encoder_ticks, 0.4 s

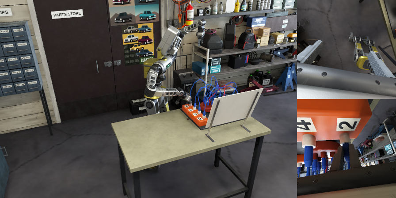R joints 61 73 -85 126 81 -33 -17, 382 -153 108, 31 63 -72, -90 43 -1, 14. L joints -4 134 34 83 135 -115 19, 326 360 521, 0 0 -100, 0 -100 0, 110. Torso joints 477. Base. Camera 897 -2093 1151, -39 80 -45, 91 42 -4
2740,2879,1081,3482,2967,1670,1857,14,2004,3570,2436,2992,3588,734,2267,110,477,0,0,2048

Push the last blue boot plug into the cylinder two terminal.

2738,2873,1079,3475,2959,1667,1858,29,2003,3570,2436,2992,3587,735,2267,110,478,0,0,2048
